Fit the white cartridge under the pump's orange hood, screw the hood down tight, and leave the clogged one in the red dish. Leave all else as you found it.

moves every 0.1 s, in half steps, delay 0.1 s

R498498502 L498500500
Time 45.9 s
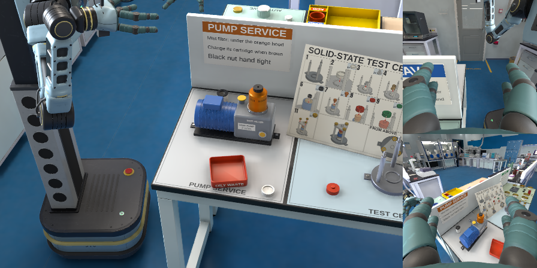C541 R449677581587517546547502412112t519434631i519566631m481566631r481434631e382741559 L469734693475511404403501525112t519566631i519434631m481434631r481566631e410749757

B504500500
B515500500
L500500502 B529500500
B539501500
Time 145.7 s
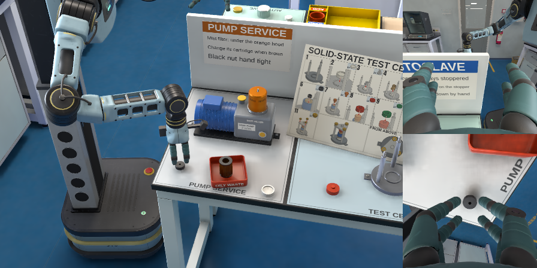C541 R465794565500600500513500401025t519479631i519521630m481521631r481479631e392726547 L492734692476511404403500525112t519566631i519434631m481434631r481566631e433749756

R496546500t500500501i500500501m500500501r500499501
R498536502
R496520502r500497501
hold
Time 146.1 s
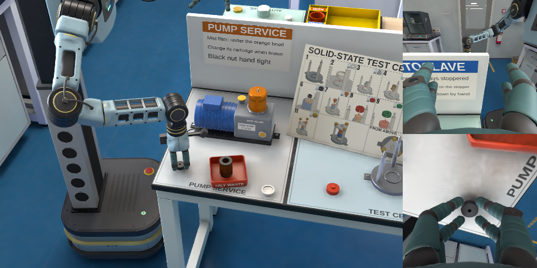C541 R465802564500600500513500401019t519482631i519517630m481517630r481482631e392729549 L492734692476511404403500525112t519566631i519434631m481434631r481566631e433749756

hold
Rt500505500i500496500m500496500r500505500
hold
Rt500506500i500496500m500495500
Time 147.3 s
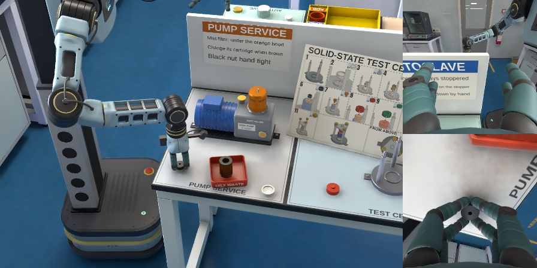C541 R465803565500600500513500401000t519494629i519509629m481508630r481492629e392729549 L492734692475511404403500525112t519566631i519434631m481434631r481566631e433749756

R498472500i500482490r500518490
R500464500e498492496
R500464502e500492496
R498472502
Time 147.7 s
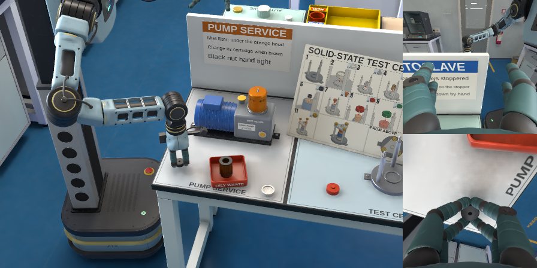C541 R465798564500600500513500401000t519494629i519508629m481507629r481493629e391727548 L492734692475511404403500525112t519566631i519434631m481434631r481566631e433749756

R498484502
R498492500i500482490
hold
hold
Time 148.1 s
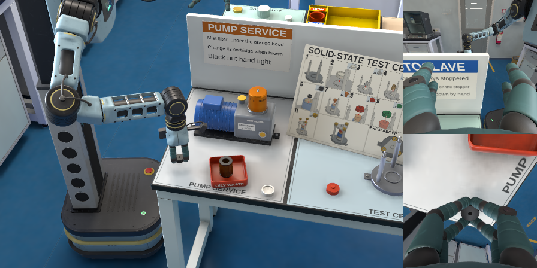C541 R465795565500600500513500401000t519494629i519508629m481507629r481493629e391727548 L492734692475511404403500525112t519566631i519434631m481434631r481566631e433749756

hold
R505490506500496500500
R517478512500488500500
R536458525500478500500
R553440533500466500500
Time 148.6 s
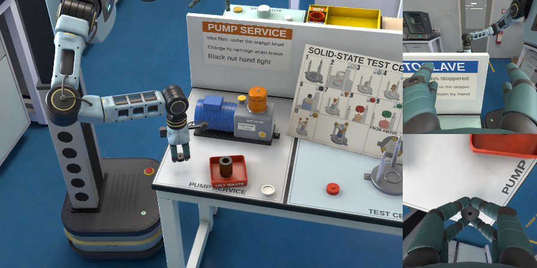C541 R466794565500600500515500401000t519494629i519508629m481507629r481493629e393726548 L492734692476511404403500525112t519566631i519434631m481434631r481566631e433749756

R566426540500460500500
R572420544502456500500
R574418545502454500500
R574418545500454500500
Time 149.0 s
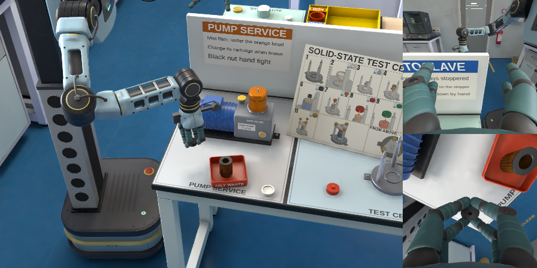C541 R477782572499600500537500407000t519494629i519508629m481507629r481493629e404728549 L492734692476511404403500525112t519566631i519434631m481434631r481566631e433749756

R575416547500454498500e595498527
R575416547500454498500e596474521
R574416545502452498500e594456519
R574418545502454500500e594446521
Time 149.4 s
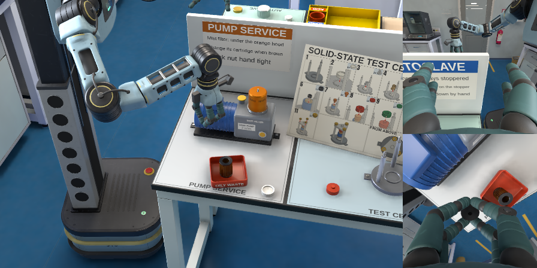C541 R491768580499600500562500421000t519494629i519508629m481507629r481493629e421728553 L492734692476511404403500525112t519566631i519434631m481434631r481566631e433749756

R579420547502454498500e593438528
R581428549500454498500e592438538
R587444552500454498500e589442550
R594464556500454498500e588452566
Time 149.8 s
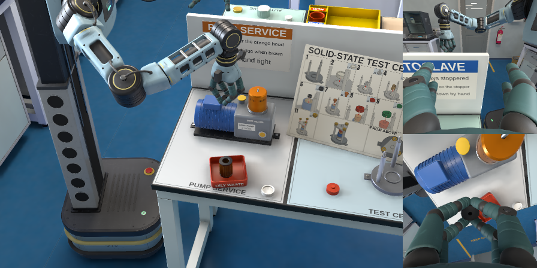C541 R505755588499600500582501442000t519494629i519508629m481507629r481493629e437718558 L492734692476511404403500525112t519566631i519434631m481434631r481566631e433749756

R596488557500456498500
R589506554500458496500
R568516542500468496500
R545518528500478496500
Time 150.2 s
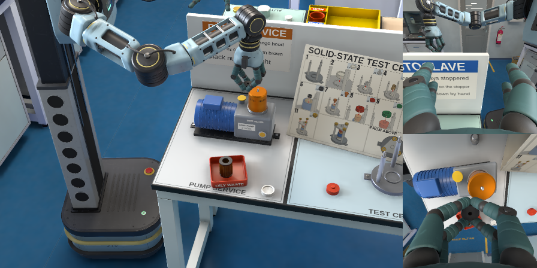C541 R522751598498600500594502467000t519494629i519508629m481507629r481493629e452711571 L492734693476511404403500525112t519566631i519434631m481434631r481566631e433749756

R522512516502488498500
hold
hold
R498500500500500498500
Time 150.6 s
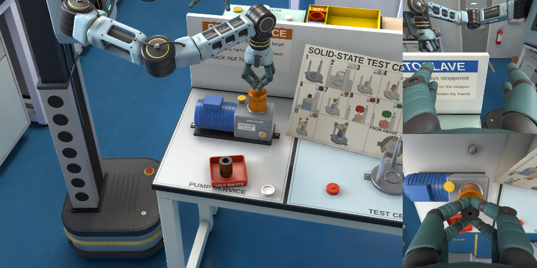C541 R528754601499600500597501477000t519494629i519508629m481507629r481493629e456710577 L492734693476511404403500525112t519566631i519434631m481434631r481566631e432749756

hold
R498500500500494498500
R498500498500462498500
R498500498500432500500
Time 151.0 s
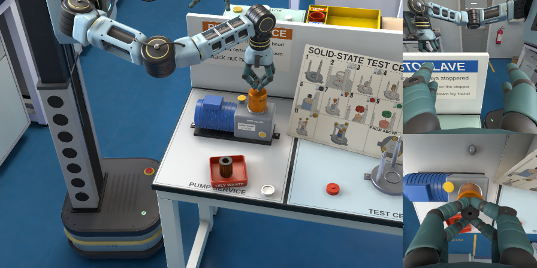C541 R528754601500600500599500484000t519494629i519508629m481507629r481493629e456710577 L492734693475511404403500525112t519566631i519434631m481434631r481566631e432749756

R496506498500438500500
R496514500
R496518500500488500500
R498516500500504500500
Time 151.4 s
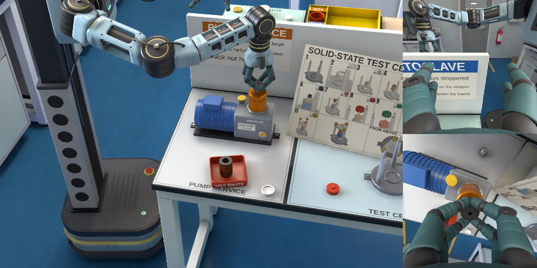C541 R528756601500600500599500511000t519494629i519508629m481507629r481493629e456710576 L492734693475511404403500525112t519566631i519434631m481434631r481566631e432749756

R498510500500546500500
R496504500500590500500
R496502502500620500500
R498502502500630500500
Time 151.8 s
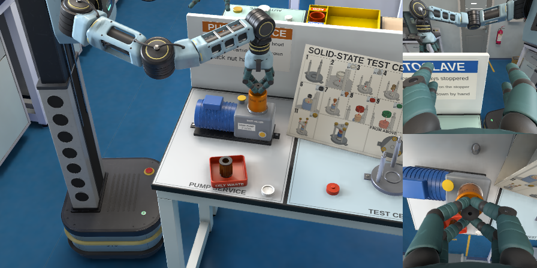C541 R528757601500600500598500478000t519494629i519508629m481507629r481493629e456711576 L492734692475511404403500525112t519566631i519434631m481434631r481566631e432749756

R498500500500634500500
R498500500500634500500e501516512
R498500500500634500500
R498500500498634500500
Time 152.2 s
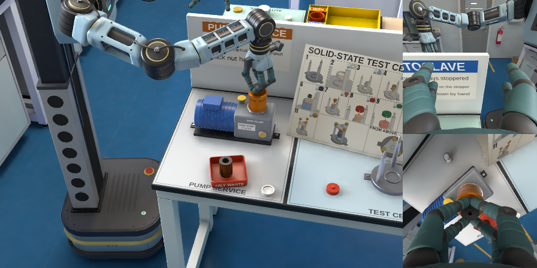C541 R528757601499600500551501414000t519494629i519508629m481507629r481493629e456712577 L492734693476511404403500525112t519566631i519434631m481434631r481566631e432749756

R498500500498636500500
R498500500498636500500
R498500500500634500500
R498500500500634500500
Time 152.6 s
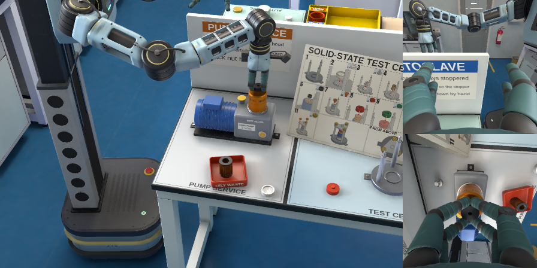C541 R528757601499600500471500404000t519494629i519508629m481507629r481493629e456715579 L492734693476511404403500525112t519566631i519434631m481434631r481566631e432749756

R496500500498634500500
R496500500498634500500e501518514
R496500500498634500500
R496500500498636500500
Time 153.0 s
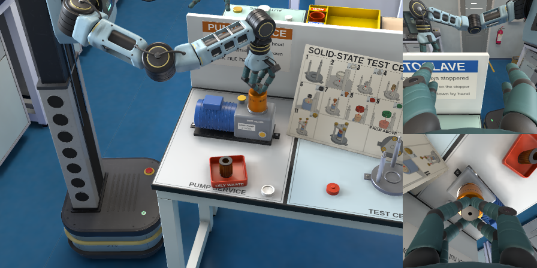C541 R528757601499600500406500465000t519494629i519508629m481507629r481493629e456718580 L492734693475511404403500525112t519566631i519434631m481434631r481566631e433749756

R496500500498636500500
R496500500500634500500
R498500500500634500500
R498500500500634500500e503502508
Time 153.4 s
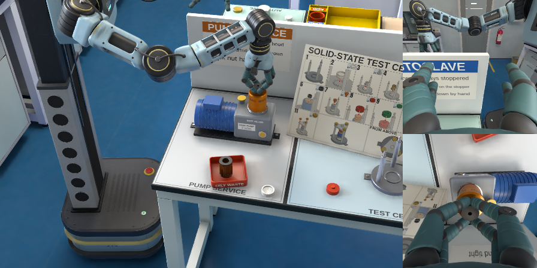C541 R528757601500600500407499536000t519494629i519508629m481507629r481493629e455719581 L492734693476511404403500525112t519566631i519434631m481434631r481566631e433749756

R498500500498634500500e502494502
R498500502498634500500
R498500500498634500500
R498500500500636500500e502498504
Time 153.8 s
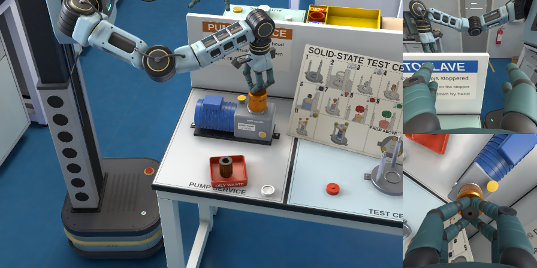C541 R528757601500600500463500593000t519494629i519508629m481507629r481493629e455719582 L492734693475511404403500525112t519566631i519434631m481434631r481566631e433749756

R498500502500636500500
R498500500500634500500
R498500500500634500500
R498500500500626500500
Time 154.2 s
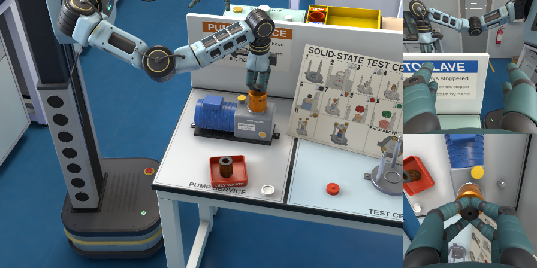C541 R528757601500600500552500585000t519494629i519508629m481507629r481493629e455721583 L492734692475511404403501525112t519566631i519434631m481434631r481566631e432749756

R498500500500590500500
hold
hold
hold
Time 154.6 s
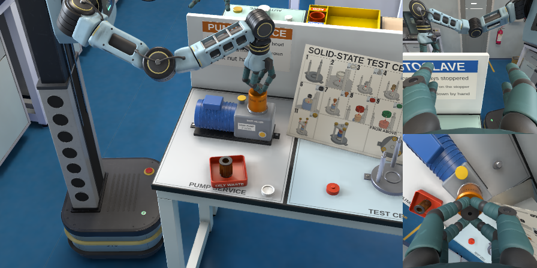C541 R528757601500600500581500559000t519494629i519508629m481507629r481493629e455722584 L492734693475511404403500525112t519566631i519434631m481434631r481566631e432749756

hold
Rt500509496i500486494m500486493r500514493
Rt500503499i500495498m500495498r500505498
Rt500499500i500501500m500501500r500499500
Rt500497500i500503500m500503500r500497500
Rt500496500i500505500m500505500r500496500
Rt499490501i500510501m500509501r500491501
Rt499488501i500512501m500511501r500489501
Ri500510502r500490502
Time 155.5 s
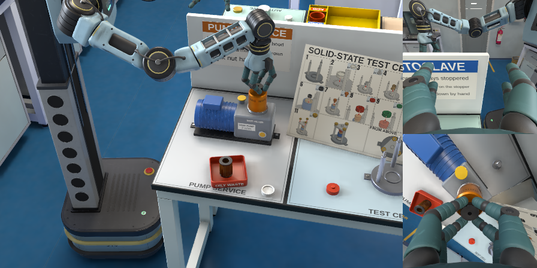C541 R528757601500600500581500559009t519488630i519513629m481512630r481488630e455722584 L492734693476511404403500525112t519566631i519434631m481434631r481566631e432749756

R496498500500492500500t500497500i500502501m500503501r500497501
R496498500500454500500t500501501
R496498500500412500500
R498498500500382500500t500501500r500501500
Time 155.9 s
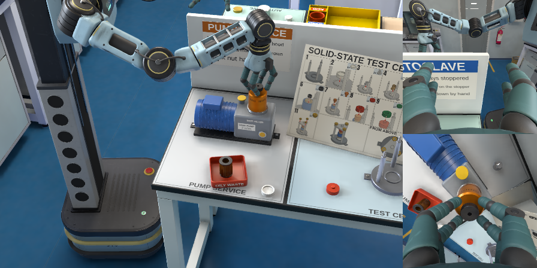C541 R528758601500600500576500565024t519480631i519520631m481520631r481480631e455721584 L492734693476511404403500525112t519566631i519434631m481434631r481566631e432749756

R498498498500370500500
R498498498502366500500
R496498500502366500500
R496498500502366500500
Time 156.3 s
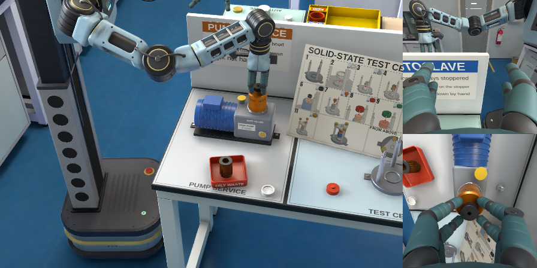C541 R528758601500600500500500600022t519481631i519519631m481519631r481481631e455718581 L492734693475511404403500525112t519566631i519434631m481434631r481566631e432749756

R498498500500366500500
R498498500500366500500e504490500
R498498500500366500500
R496498500502366500500
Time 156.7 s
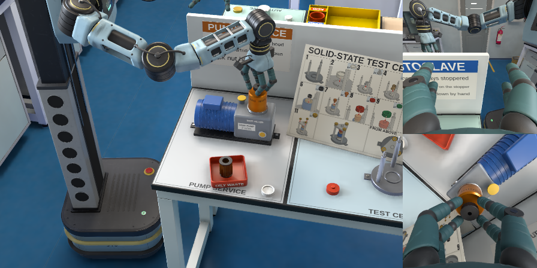C541 R528757601500600500427500568022t519481631i519519631m481519631r481481631e456716579 L492734693475511404403500525112t519566631i519434631m481434631r481566631e432749756

R496498498502366500500
R498498500502366500500
R498498500500366498500
R496498500500366498500
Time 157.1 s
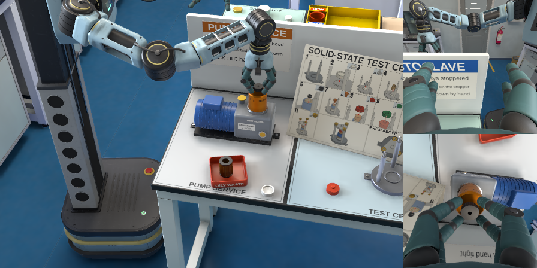C541 R528757601499600500400499503022t519481631i519519631m481519631r481481631e456714578 L492734693475511404403500525112t519566631i519434631m481434631r481566631e433749756

R496498500500366498500
R496498500502366500500
R498498500502366500500
R498498498502366500500
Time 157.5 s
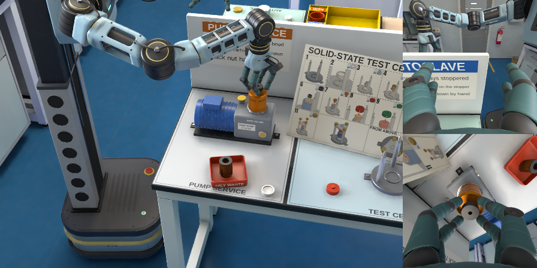C541 R528757601500600500430500429022t519481631i519519631m481519631r481481631e455712577 L492734693475511404403500525112t519566631i519434631m481434631r481566631e432749756

R498498498500366500500
R496498500500366500500
R498498500500366500500e502494504
R498498500502366500500
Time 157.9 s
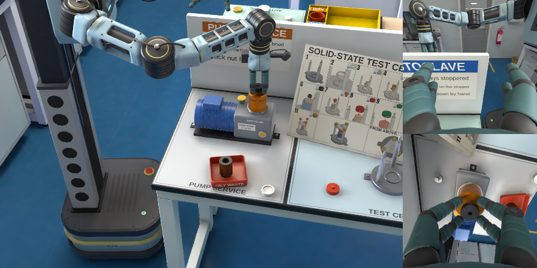C541 R528757601499600500505500400022t519481631i519519631m481519631r481481631e456710576 L492734693475511404403500525112t519566631i519434631m481434631r481566631e433749756

R498498500502366500500
R498498500502366500500
R498498500500366500500t500504500i500496500m500495500r500505500
R496498500500366500500
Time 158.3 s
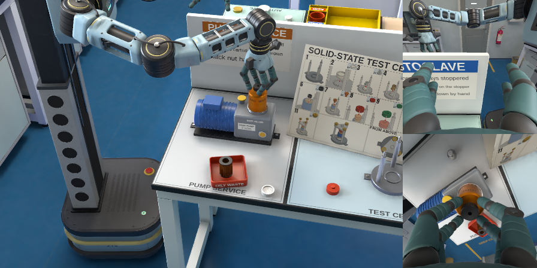C541 R528757601500600500583500444022t519481631i519519631m481519631r481481631e456708576 L492734693475511404403500525112t519566631i519434631m481434631r481566631e432749756

R496498500502372500500t500504500i500496500m500495500r500505500
R496498500502410500500t500504500i500496500m500495500r500505500
Rt500504500i500496500m500495500r500505500
Rt500504500i500496500
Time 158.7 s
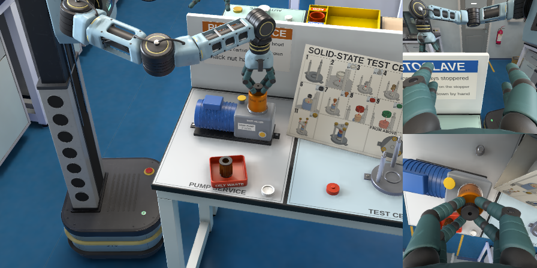C541 R528757601499600500600501505013t519486631i519515631m481514631r481486631e456707575 L492734693475511404403500525112t519566631i519434631m481434631r481566631e432749756

Rt500501500i500498500m500499499r500501499
Rt500503499i500495498m500493497r500507497
R498498500500508500500t500506497i500489495m500486494r500513494
R498498500500546500500i500492496m500488495r500511495
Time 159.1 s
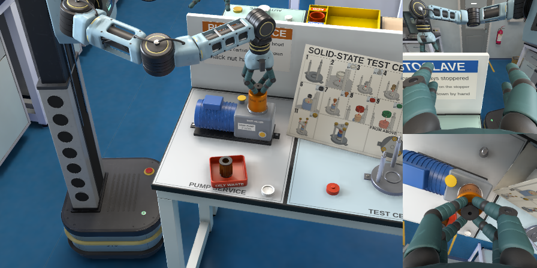C541 R528757601499600500599500510004t519490630i519510630m481511631r481489631e456707575 L492734693475511404403500525112t519566631i519434631m481434631r481566631e432749756

R498498500498588500500t500505498i500491496m500488495r500512495
R496498500498618500500t500506497i500490495m500486493r500514494e501512508
R496498500498630500500t500508496i500488494m500484492r500516492
R496498500500634500500t500509496i500486493m500482491r500518491
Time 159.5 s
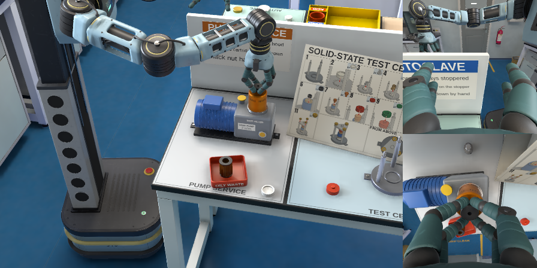C541 R528757601499600500587501450000t519492629i519507629m481509630r481491630e456709576 L492734693476511404403500525112t519566631i519434631m481434631r481566631e432749756

R496496500500634500500t500510495i500484491m500480489r500519489
R496496500498634498500i500483491m500479488r500520489
R496496500498634500500t499511495i500483491m500479488r500521489
R496496502498634500500
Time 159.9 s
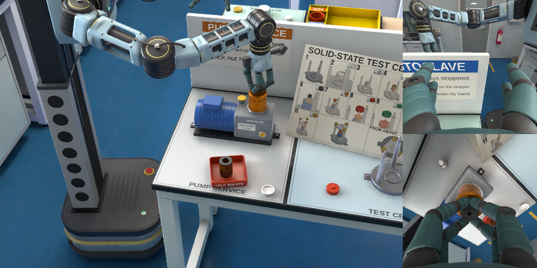C541 R528757601499600500532500405000t519493629i519506628m481508630r481492630e456710576 L492734692475511404403500525112t519566631i519434631m481434631r481566631e432749756

R496496502500634500500
R496496500498634498500
R496496500498634500500
R496496502498634500500e503514514
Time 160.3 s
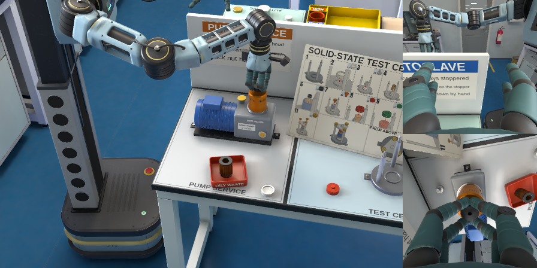C541 R528757601500600500453500412000t519493629i519507628m481508630r481492630e456711576 L492734692475511404403500525112t519566631i519434631m481434631r481566631e432749756

R498496502500634500500
R498496502500634500500
R498496502498634500500
R498496502498634500500
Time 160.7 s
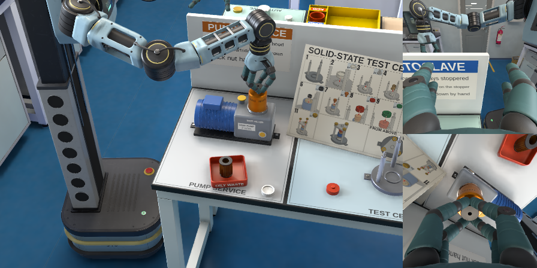C541 R528757601499600501403499475000t519493629i519507629m481508630r481492630e455714578 L492734692475511404403500525112t519566631i519434631m481434631r481566631e432749756

R498496502498634500500
R498496500498634500500
R498496500500634500500
R498496500500634500500
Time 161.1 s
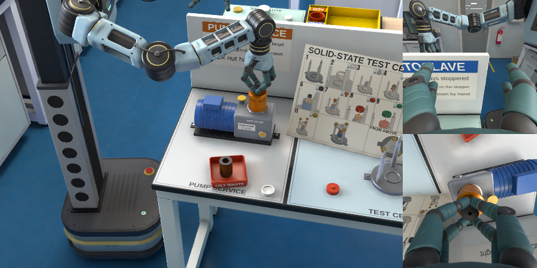C541 R528757601499600500416499554000t519494629i519507629m481508630r481493630e456715579 L492734692475511404403500525112t519566631i519434631m481434631r481566631e432749756

R498496502500634500500e501516516
R498496502498634500500
R498496502498634500500
R498496500498634500500
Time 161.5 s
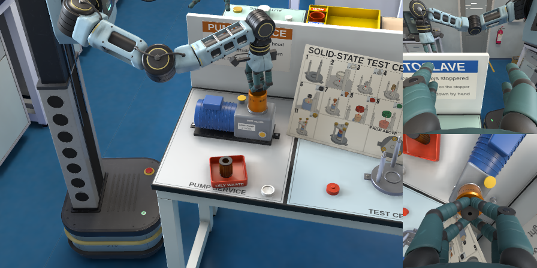C541 R528757601499600500482500598000t519493629i519507629m481508630r481493630e455718580 L492734692475511404403500525112t519566631i519434631m481434631r481566631e432749756

R498496500500634500500m500480489r500520489
R498496500500634500500t500505497i500490495m500486493r500513493
R498496500500628500500t500495501i500502500m500500499r500499499
R498496500498588500500t499489502i500511502m500510501r500490501
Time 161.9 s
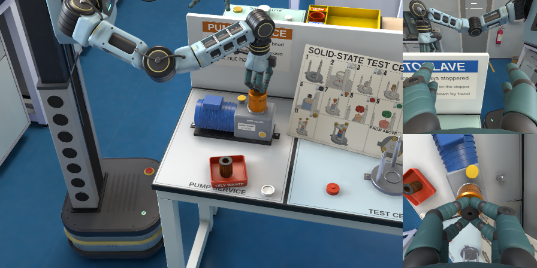C541 R528757601500600500559500580000t519492629i519507629m481508630r481492630e455720582 L492734693476511404403500525112t519566631i519434631m481434631r481566631e433749756

R498496500498546500500t499489502i500513502m500511501r500489501
Rt499490501i500513502m500511501r500490501
Rt500496501i500507502m500505501r500495501
Rt501500500i500502500r500499500
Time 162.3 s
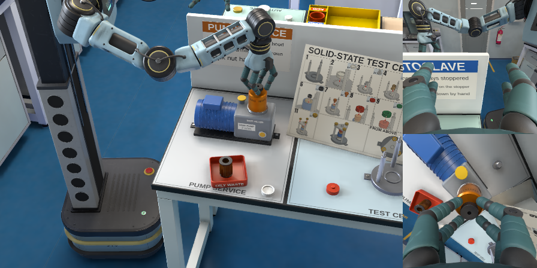C541 R528757601499600500580501559023t518480631i519519631m481519631r481481631e456721583 L492734693476511404403500525112t519566631i519434631m481434631r481566631e432749756

R496500500500492500500t500501500i500499500
R496500500502454500500t500501500m500499500
R496498498502410500500
R498498498502380500500
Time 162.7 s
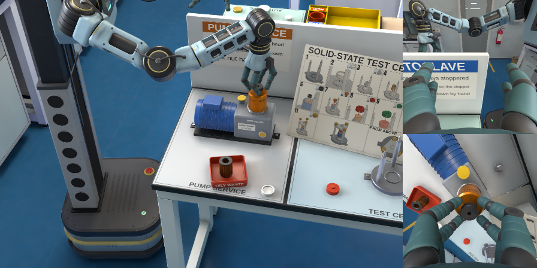C541 R528757601499600500570500571022t518481631i519519631m481520631r481480631e456721583 L492734693475511404403500525112t519566631i519434631m481434631r481566631e433749756

R498498498500368500500
R498500500500366500500e502490498
R496498500500366500500
R496500500502366500500
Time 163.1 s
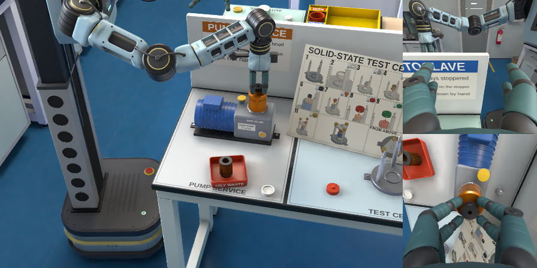C541 R528757601499600500488500599022t518481631i519519631m481519631r481481631e456718581 L492734693475511404403500525112t519566631i519434631m481434631r481566631e433749756

R496498500502366500500
R498498500502366500500
R498498498500366498500
R496498498500366498500
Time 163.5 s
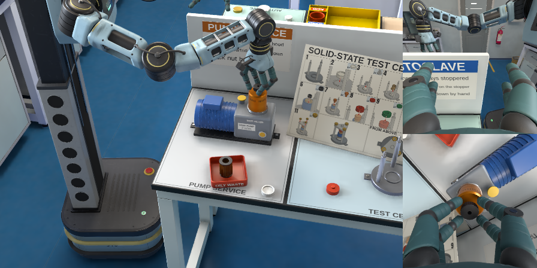C541 R528757601499600500419499559022t518481631i519519631m481519631r481481631e456715579 L492734693475511404403500525112t519566631i519434631m481434631r481566631e432749756

R496498500500366500500
R496498500500366500500
R498500500502366500500
R498498500502366500500
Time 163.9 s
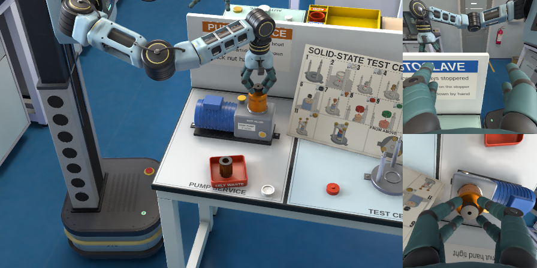C541 R528757601499600500400499491022t518481631i519519631m481519631r481481631e456714578 L492734693475511404403500525112t519566631i519434631m481434631r481566631e432749756

R498498500502366500500
R496498500500366500500
R496498498500366500500e502496502
R498498498502366500500
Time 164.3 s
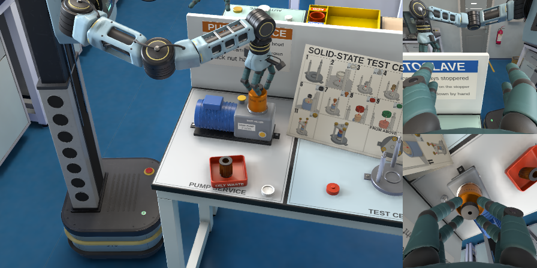C541 R528757601499600500439499421022t518481631i519519631m481519631r481481631e456712577 L492734693475511404403500525112t519566631i519434631m481434631r481566631e432749756

R498500500502366500500
R498500500502366500500
R496500500502366500500
R496498498502366500500
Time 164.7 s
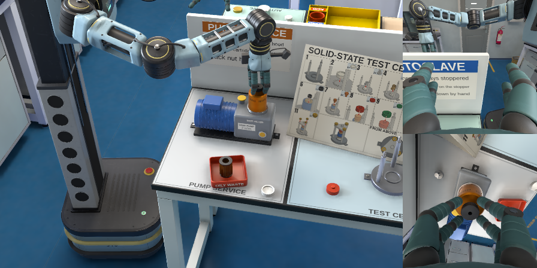C541 R528757601499600500527500404022t518481631i519519631m481519631r481481631e456710576 L492734693475511404403500525112t519566631i519434631m481434631r481566631e433749756

R498498500502366498500
R498498500502366498500
R498498500500366500500t500505500i500495500m500494500r500505500
R496498500500366500500
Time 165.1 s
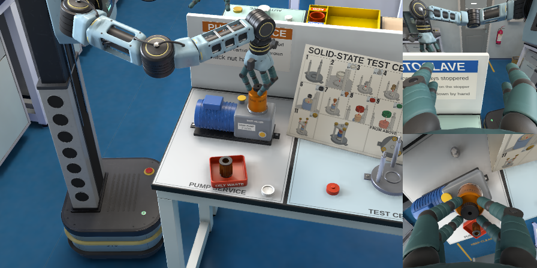C541 R528757601500600500584500445022t518481631i519519631m481519631r481481631e456709575 L492734693475511404403500525112t519566631i519434631m481434631r481566631e433749756

R498498500500372500500t500505500i500495500m500494500r500505500
R496498500500410500500t500505500i500495500m500494500r500505500
Rt500505500i500495500r500505500
Rt500501499i500499499m500498499r500501499
